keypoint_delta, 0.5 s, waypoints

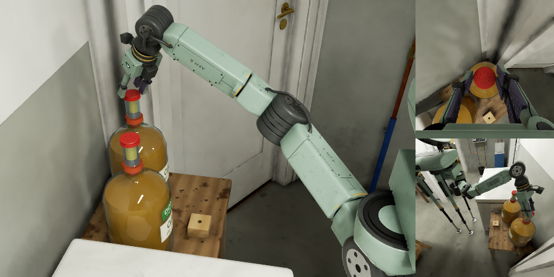R -206 556 1029, -35 86 37, 72 0 69, 48. Base. Camera 945, 0 57 82, 100 0 0

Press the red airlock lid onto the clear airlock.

R501498499492500491509500507 B500500500
